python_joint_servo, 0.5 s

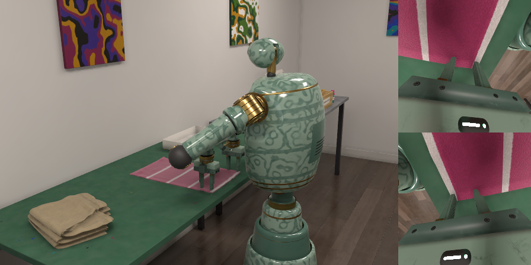R joints 51 35 -82 124 87 -116 34, 303 -109 23, 1 1 -100, 100 -1 1, 40. L joints 56 43 -87 127 86 -108 28, 305 154 24, 0 2 -100, -100 0 0, 40. Torso joints 341. Base. Camera -576 1626 764, 51 -82 -27, -85 -52 -3
right.servo_j([0.888, 0.606, -1.428, 2.172, 1.515, -2.021, 0.593])
right.gripper.move(0.040)
left.servo_j([0.985, 0.751, -1.518, 2.218, 1.506, -1.889, 0.496])
left.gripper.move(0.040)
torso.move(0.341)
base.move(0.000, 0.000, 0.000)

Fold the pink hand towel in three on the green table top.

right.servo_j([0.870, 0.601, -1.432, 2.156, 1.484, -2.003, 0.576])
left.servo_j([0.968, 0.747, -1.522, 2.205, 1.481, -1.875, 0.486])
